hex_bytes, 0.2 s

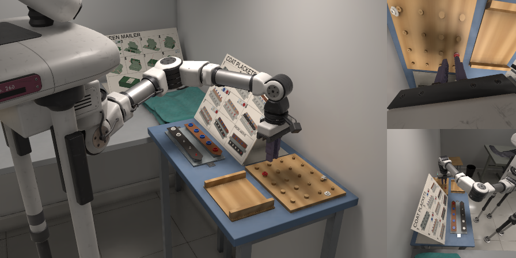R 236 656 1085, 0 100 -1, -72 -1 -69, 16. Camera 741, 0 46 89, 100 1 0

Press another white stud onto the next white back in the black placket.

A4B77A7FD7FD80A79CD99
